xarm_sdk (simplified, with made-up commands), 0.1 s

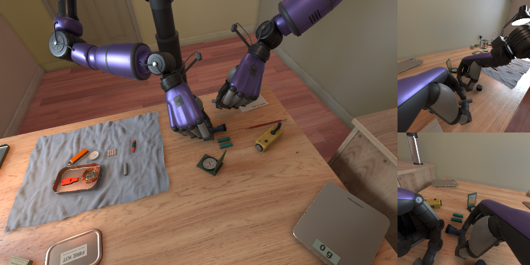R 497 379 6, -18 42 -89, 92 40 0, 5, tips 30 60 195, 30 104 199, 11 79 109, -18 75 98, -39 73 89. L 362 378 53, 10 -57 -82, -98 -18 0, 0, tips 29 -64 196, 31 -97 199, 12 -78 114, -17 -73 102, -38 -72 92. Camera 1036 549 672, -60 -25 -76, -30 95 -7
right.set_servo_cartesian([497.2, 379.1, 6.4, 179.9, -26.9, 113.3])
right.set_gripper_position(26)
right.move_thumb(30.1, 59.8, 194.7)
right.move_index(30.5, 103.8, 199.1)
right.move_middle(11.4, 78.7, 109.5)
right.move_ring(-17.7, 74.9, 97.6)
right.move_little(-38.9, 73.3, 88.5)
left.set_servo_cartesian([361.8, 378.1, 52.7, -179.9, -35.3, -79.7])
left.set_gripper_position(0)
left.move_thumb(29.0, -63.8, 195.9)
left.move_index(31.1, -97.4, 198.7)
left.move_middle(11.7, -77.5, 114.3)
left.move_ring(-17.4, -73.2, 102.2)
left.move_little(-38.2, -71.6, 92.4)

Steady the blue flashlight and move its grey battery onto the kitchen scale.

right.set_servo_cartesian([497.1, 379.1, 5.9, 179.9, -26.9, 113.3])
right.set_gripper_position(0)
right.move_thumb(30.6, 65.9, 192.9)
right.move_index(31.6, 97.1, 196.1)
right.move_middle(11.4, 78.7, 109.4)
right.move_ring(-18.3, 74.9, 97.5)
right.move_little(-38.2, 73.3, 88.7)
left.set_servo_cartesian([369.7, 386.9, 63.0, -180.2, -36.6, -78.2])
left.move_thumb(30.0, -68.3, 194.4)
left.move_index(32.1, -92.4, 196.2)
left.move_middle(11.7, -78.1, 112.3)
left.move_ring(-17.9, -74.3, 100.0)
left.move_little(-37.3, -72.1, 90.8)
